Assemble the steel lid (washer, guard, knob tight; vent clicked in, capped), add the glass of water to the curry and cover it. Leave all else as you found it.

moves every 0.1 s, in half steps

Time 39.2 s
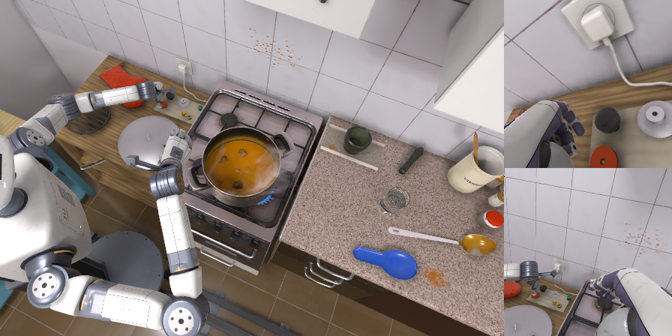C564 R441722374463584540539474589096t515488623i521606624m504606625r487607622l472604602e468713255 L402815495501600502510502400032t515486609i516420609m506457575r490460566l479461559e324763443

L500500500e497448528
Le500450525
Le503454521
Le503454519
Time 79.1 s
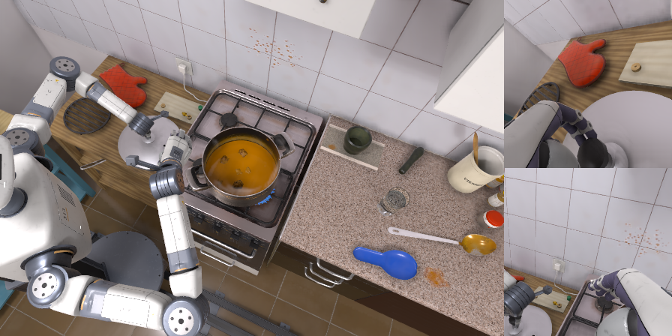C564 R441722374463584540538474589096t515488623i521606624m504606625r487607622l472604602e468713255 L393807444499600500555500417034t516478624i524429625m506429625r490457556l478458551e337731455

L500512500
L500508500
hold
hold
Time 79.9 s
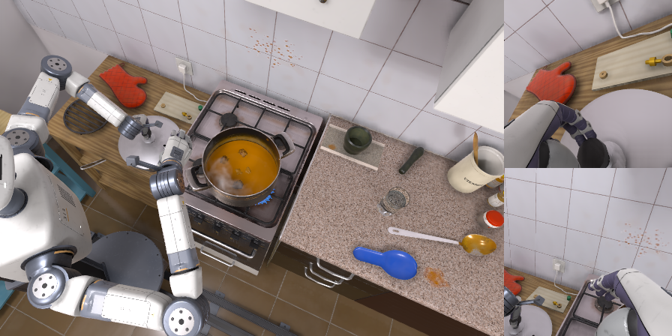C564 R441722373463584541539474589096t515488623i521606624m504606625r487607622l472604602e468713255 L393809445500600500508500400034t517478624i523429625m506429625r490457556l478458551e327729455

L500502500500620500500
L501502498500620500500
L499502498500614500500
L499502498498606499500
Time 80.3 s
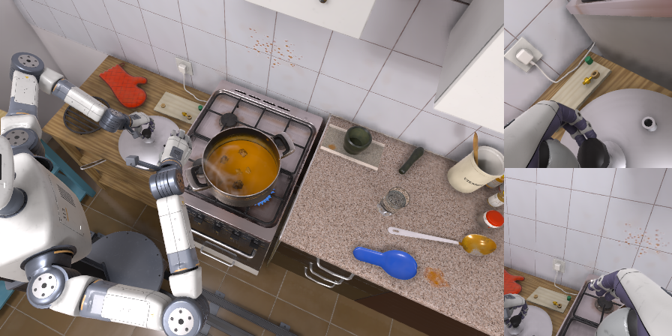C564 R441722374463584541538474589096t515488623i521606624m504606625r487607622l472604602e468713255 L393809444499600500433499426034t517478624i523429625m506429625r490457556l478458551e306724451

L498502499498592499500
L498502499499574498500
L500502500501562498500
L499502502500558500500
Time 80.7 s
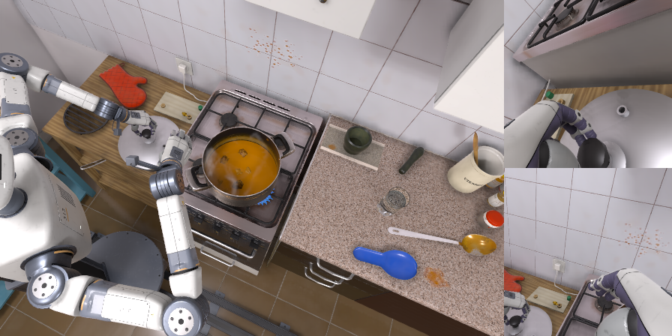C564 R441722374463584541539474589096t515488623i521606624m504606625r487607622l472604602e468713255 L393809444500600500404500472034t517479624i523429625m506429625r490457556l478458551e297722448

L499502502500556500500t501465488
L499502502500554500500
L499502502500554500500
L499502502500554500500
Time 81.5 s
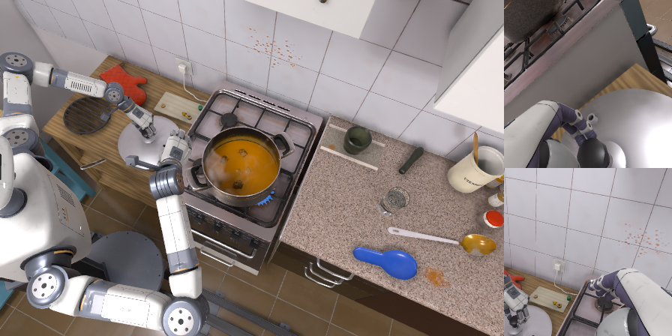C564 R441722373463584541538474589096t515488623i521606624m504606625r487607622l472604602e468713255 L393809444500600500410500544034t516479624i523429625m506429625r490457556l478458551e302723450

L500502500500594500500
L501502498500608500500
L501502498500618500500
L501502498500620500500e603508517
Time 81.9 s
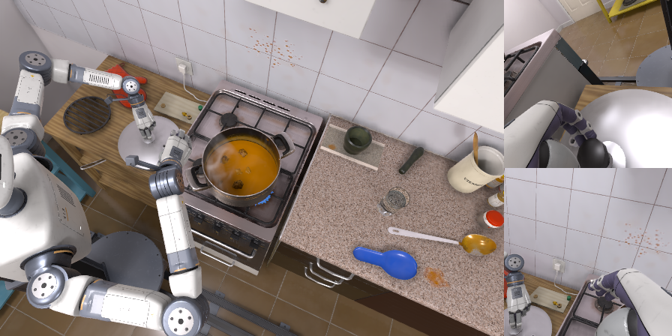C564 R441722374463584540538474589096t515488623i521606624m504606625r487607622l472604602e468713255 L393809444501600500468500595034t516479624i523429625m506429625r490457556l478458551e318725454

L500502500501620502500
L499502502501616502500t500472491i498516496m500513496
L499502502499586502500t500489498i499506499m500505499
L499502502499552502500t500501500i500499500m500499500
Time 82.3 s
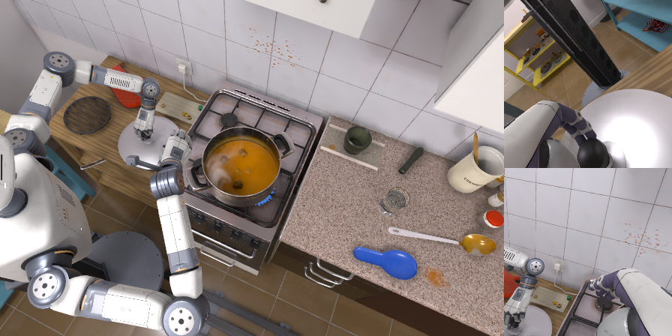C564 R441722373463584540539474589096t515488623i521606624m504606625r487607622l472604602e468713255 L393809444500600499541501591035t516479624i523429625m506429625r490457556l478458551e335726456

L499502502502524501500t500503500i500497500m500497500
Lt500504500i500496500m500496500
Lt500506500i500493500m500493500r500500503l500500502
Lt499504500i500496500r500502506l501502505
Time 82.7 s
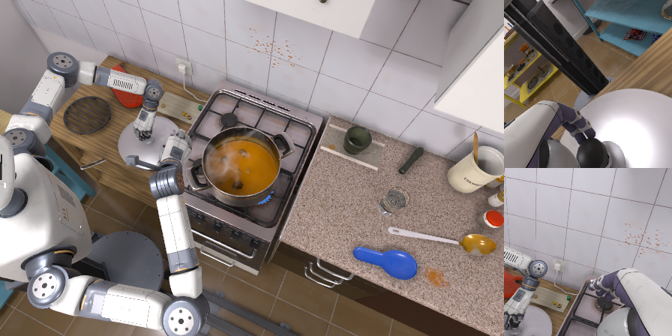C564 R441722374463584540538474589096t515488623i521606624m504606625r487607622l472604602e468713255 L393809444500600500551500586045t516484624i523423626m506424625r490457556l478458552e337726455

Lt499501500i500499500m500498500r500503507l500501503
L500500500500478500500r500501504l501502505
L500500500500436500500t500499500r500500502e456494501
L498500499500398500500r500500502
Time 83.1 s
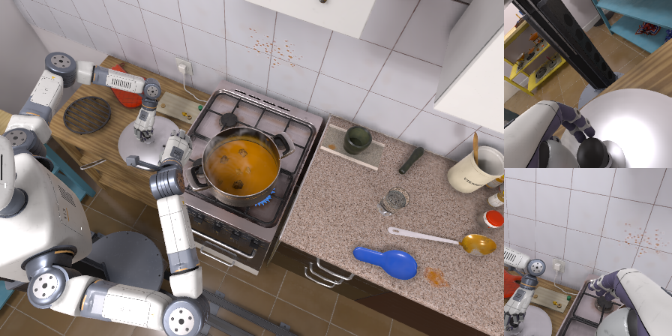C564 R441722374463584541539474589096t515488623i521606624m504606625r487607622l472604602e468713255 L393809444500600500534500594048t515485624i523422626m506422625r490459563l479461558e334726456

L500500500500382500500r500500502l500500502
L500500500500382500500
L500500500500382500500r500501501
L500500500501386498500r500501501
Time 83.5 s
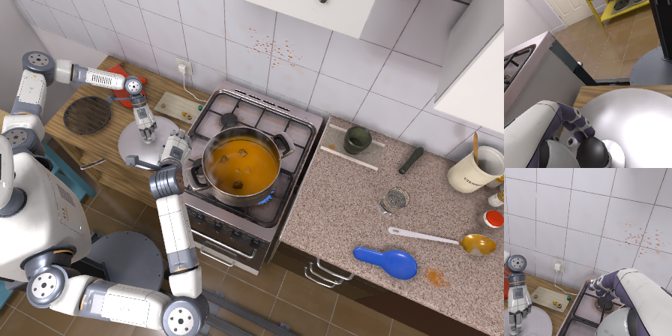C564 R441722374463584541538474589096t515488623i521606624m504606625r487607622l472604602e468713255 L393809444499600500454499589048t515485624i523422626m506422625r490459565l478461560e315725454

L500498500501394498500
L500498500501406498500
L500498500501420498500
L502498499501434498500
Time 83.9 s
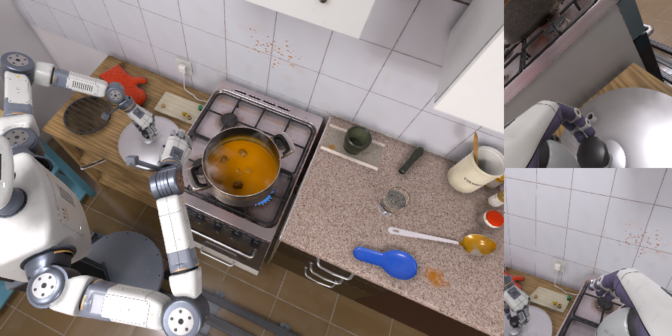C564 R441722374463584541538474589096t515488623i521606624m504606625r487607622l472604602e468713255 L393809445499600501409499541048t515485624i523422626m506422625r490460566l478461560e301722450

L501500498500444500500
L501502498498448499500
L500500500500448500500
L500500500500448500500
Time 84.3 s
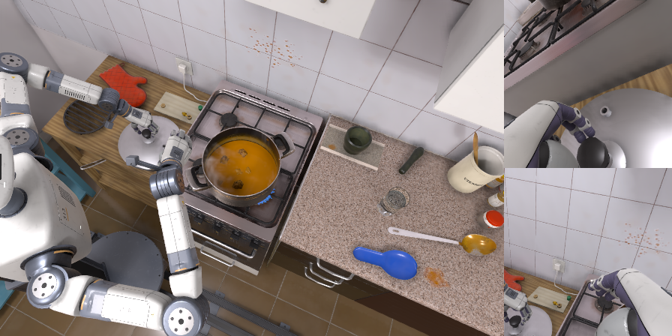C564 R441722374463584541539474589096t515488623i521606624m504606625r487607622l472604602e468713255 L393809444499600500400499504048t515485624i523422626m506422625r490460566l478461560e297721448

L500500500500446500500
L499500502500446500500
L501500502501446498500
L501500502500434500500
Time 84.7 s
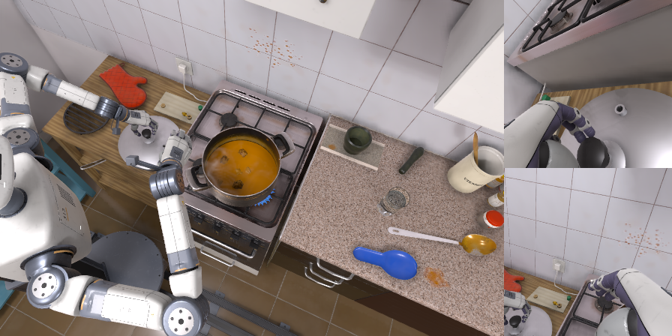C564 R441722374463584541538474589096t515488623i521606624m504606625r487607622l472604602e468713255 L393809444500600500405499468048t515485624i523422626m506422625r490460566l478461560e297722448

L502500501500420500500
L501498502502408501500e560512524
L501498502502396501500
L501498502502386501500
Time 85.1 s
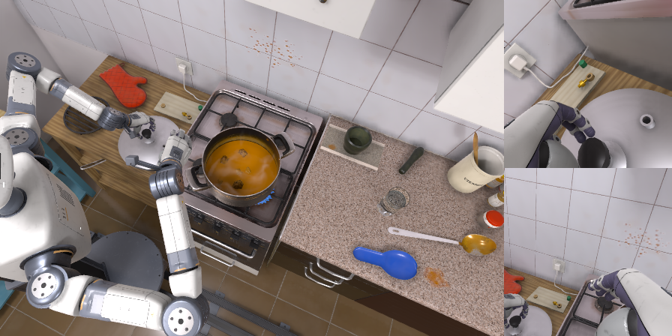C564 R441722374463584541538474589096t515488623i521606624m504606625r487607622l472604602e468712255 L393809445500600500442500419048t515485624i523422626m506422625r490460566l478461560e308724452

L501502498500380500500e618528523
L500502500499382502500
L499500502499380502500e610520507
L498500499499392504500t500495500i500505500m500505500
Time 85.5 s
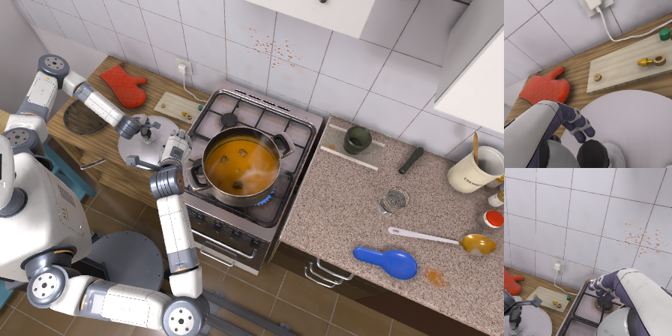C564 R441722374463584540539474589096t515488623i521606624m504606625r487607622l472604602e468713255 L393809445501600500521499402048t515485624i523422626m506422625r490460566l478461560e330729455

L499498498501424502500
L499502498499458502500t500499500i500505500m500505500
Lt500502500i500505500m500505500
Li500505500m500505500
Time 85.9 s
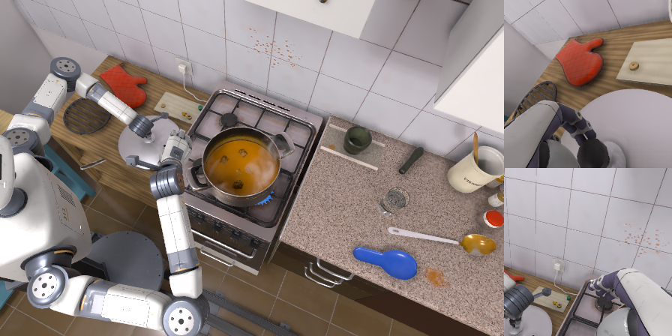C564 R441722374463584541538474589096t515488623i521606624m504606625r487607622l472604602e468713255 L393809445501600500555500417040t515483624i523428626m506428625r490460566l478461560e337732455

L500500500499500502500i501500500m500505500
Li500499500m500505500
Lt501490499i500505499m500504499
L501500498500532500500t502480497i499511498m500508497r500500497l501500497
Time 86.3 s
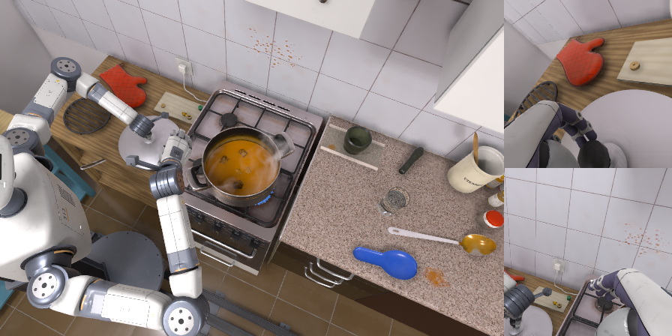C564 R441722374463584541538474589096t515488623i521606624m504606625r487607622l472604602e468713255 L393809445500600500555500417038t514484624i524430626m506432626r490460566l478461560e337732455

L500500500498578499500t502482497m500507497
L500500500498610499500t501481496i499510497m500508496r500500497
L500500500500618500500t501478495i499511497m500510496r500500497l501500497e404470497
L500500500501620498500t501474493i498513496m500511495
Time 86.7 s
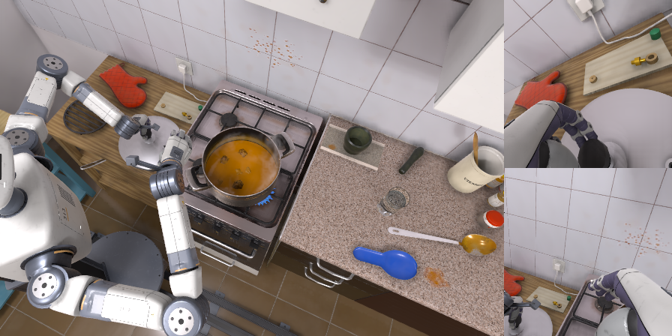C564 R441722374463584541539474589096t515488623i521606624m504606625r487607622l472604602e468713255 L393809445499600500493500400035t516482624i524431625m506432625r490460562l479461556e324728455

L500500500501620498500t501471492i498515496m499513495r500500497l500500498
L499500498501614498500t501468490i498517495m499515494r500500497l500500498
L499500498500606500500t502466489i498518494l500500498
L498500499498594499500t502466489r500499498l500499498
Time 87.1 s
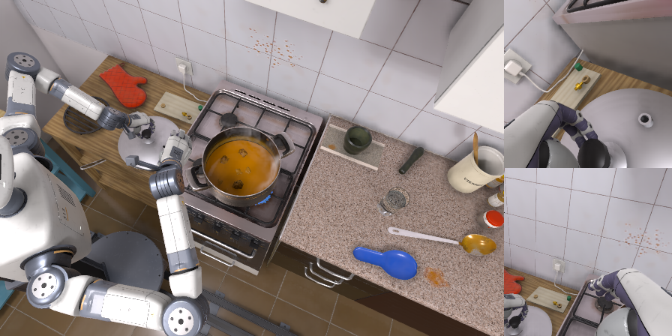C564 R441722374463584541539474589096t515488623i521606624m504606625r487607622l472604602e468713255 L393809444499600500430500429034t515481624i524431625m506432625r490460559l479461554e303723450

L499500502498578499500
L499500502499564498500l500499499
L499500502499556498500t502468490i497517495r499499499l500499499
L499500502500556500500t501476494i498513497m500511496
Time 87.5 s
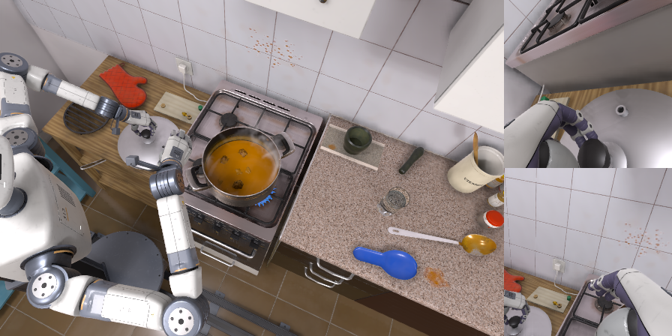C564 R441722374463584541539474589096t515488623i521606624m504606625r487607622l472604602e468713255 L393809444499600500402499479034t515481624i524431625m506432625r490459557l478459552e297721448

L501500502500556500500t501473493i498515496m500512496r500499499l500499499
L502500501500554500500t500475494i498514496m500511496r500499499
L502500501501552498500t500476494
L500500500501552498500r500498499
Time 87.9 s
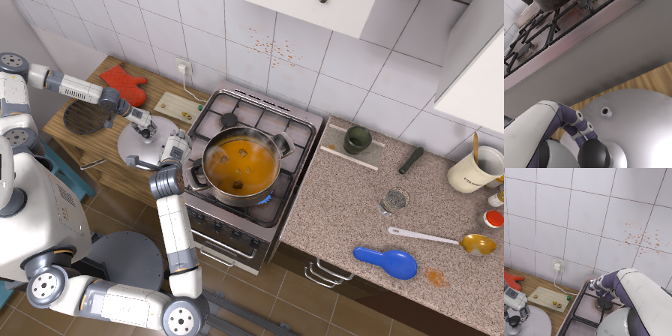C564 R441722374463584541539474589096t515488623i521606624m504606625r487607622l472604602e468713255 L393809444499600500401499516035t515481624i524431625m506432625r490458556l478458551e298721448

L500500500500560500500t501472492i498515496m500512495
L500500500500570500500t501475494i498514497m500511496
L501500498500578500500t501476494i498513496
L501500498500590500500t501474493i498514496m499512496e560504522
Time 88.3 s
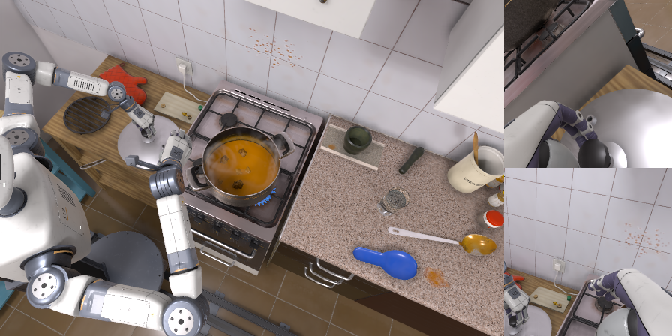C564 R441722374463584541538474589096t515488623i521606624m504606625r487607622l472604602e468713255 L393809444500600500419500558035t515481624i523431625m506432625r490456555l478458551e304723451

L501500498500606500500t502471492i498516495m499513495
L500500500500616500500t501474493i499514496m500511496
L500500500498618499500t502471492i499515496m500513495
L500500500500618500500t502467490i498517495m500515494e600508512
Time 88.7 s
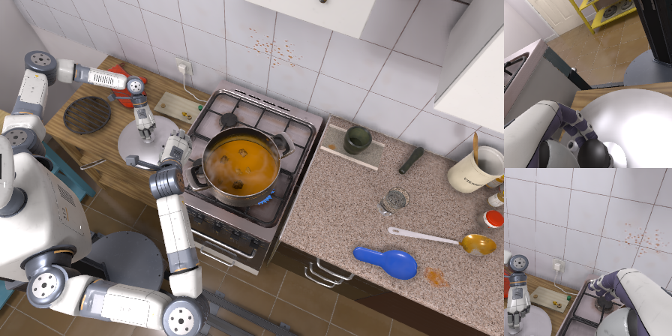C564 R441722374463584540539474589096t515488623i521606624m504606625r487607622l472604602e468713255 L393809444500600500482500598034t514481624i524431625m506432625r490456555l478458551e321725455

L500500500502620501500
L500500500501598502500t501484497i499508498m500507498
L500500500501562502500t500501500i501500500m500499500
L498500501501530502500t500502500i500498500m500498500
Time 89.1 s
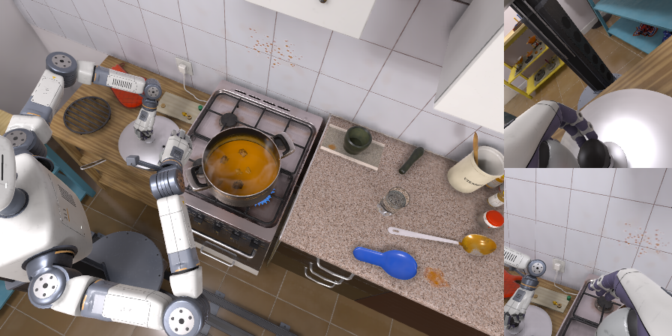C564 R441722374463584540539474589096t515488623i521606624m504606625r487607622l472604602e468713255 L393809444500600500547500588036t515482624i525431625m506431625r490456555l478458551e337726455

Lt500504500i500496500m500496500
L498500501500502500500t500505500i499492500m500491500r500502502l500501502
Lt500504500r500501504l500501503
Lt500499500m500495500r500502507l501503504
